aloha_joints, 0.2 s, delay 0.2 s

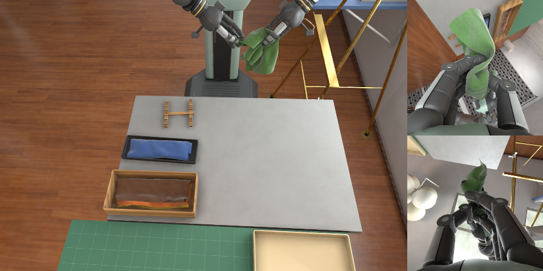R joints 126 29 -103 87 -35 37 -8, 611 63 1177, 18 76 -62, -96 -1 -28, 0, tips 0 -3 144, 23 -8 143, 0 10 150, -23 -5 143. L joints 126 52 -96 92 -63 37 -49, 604 167 1168, 30 -65 -69, 85 -14 50, 0, tips 0 7 144, 23 7 143, 0 -8 150, -23 4 143. Torso joints 606. Base. Camera 1451 35 1870, -54 -7 -84, -7 100 -4
[2.206, 0.912, -1.667, 1.606, -1.100, 0.650, -0.850, 0.00, 0.000, 0.007, 0.144, 0.023, 0.007, 0.143, 0.000, -0.008, 0.150, -0.023, 0.004, 0.143, 2.205, 0.501, -1.804, 1.518, -0.608, 0.641, -0.141, 0.00, 0.000, -0.003, 0.144, 0.023, -0.008, 0.143, 0.000, 0.010, 0.150, -0.023, -0.005, 0.143, 0.606, 0.000, 0.000, 0.000]

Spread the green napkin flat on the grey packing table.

[2.199, 0.913, -1.664, 1.598, -1.103, 0.660, -0.830, 0.00, 0.000, -0.007, 0.136, 0.023, 0.007, 0.143, 0.000, 0.008, 0.143, -0.023, 0.005, 0.143, 2.229, 0.480, -1.816, 1.506, -0.627, 0.640, -0.157, 0.00, 0.000, 0.011, 0.137, 0.023, -0.007, 0.143, 0.000, -0.008, 0.143, -0.023, -0.005, 0.143, 0.606, 0.000, 0.000, 0.000]
